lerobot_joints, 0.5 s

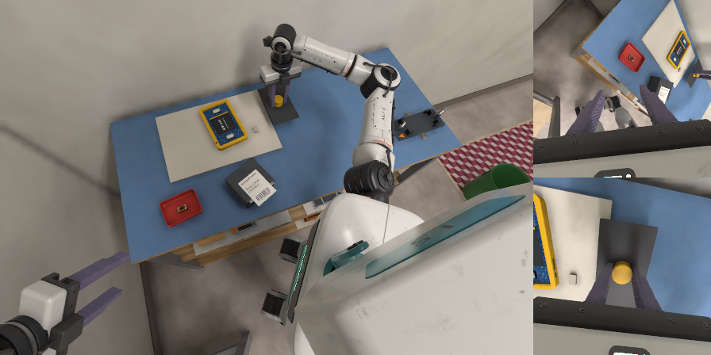R joints 117 89 -107 91 -89 100 -129, 374 -558 922, 1 0 -100, -75 -66 0, 37. L joints 114 40 -84 76 -54 94 -133, 500 140 1131, 1 -50 -86, 2 -86 50, 70. Torso joints 295. Base. Camera 217 52 1675, 11 -37 -92, -94 -33 1
{"right_j1.pos": 117.0, "right_j2.pos": 88.6, "right_j3.pos": -106.6, "right_j4.pos": 91.1, "right_j5.pos": -89.2, "right_j6.pos": 100.1, "right_j7.pos": -128.5, "right_grip.pos": 29, "left_j1.pos": 113.9, "left_j2.pos": 40.4, "left_j3.pos": -83.6, "left_j4.pos": 76.0, "left_j5.pos": -54.2, "left_j6.pos": 94.0, "left_j7.pos": -133.4, "left_grip.pos": 54, "t1.pos": 294.7, "forward.pos": 0.0, "left.pos": 0.0, "turn_left.pos": 0.0}

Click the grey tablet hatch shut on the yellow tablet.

{"right_j1.pos": 116.0, "right_j2.pos": 70.2, "right_j3.pos": -113.3, "right_j4.pos": 83.3, "right_j5.pos": -81.9, "right_j6.pos": 92.0, "right_j7.pos": -122.2, "right_grip.pos": 1, "left_j1.pos": 113.9, "left_j2.pos": 40.4, "left_j3.pos": -83.6, "left_j4.pos": 76.0, "left_j5.pos": -54.2, "left_j6.pos": 94.0, "left_j7.pos": -133.4, "left_grip.pos": 54, "t1.pos": 294.8, "forward.pos": -0.1, "left.pos": 0.0, "turn_left.pos": 0.0}
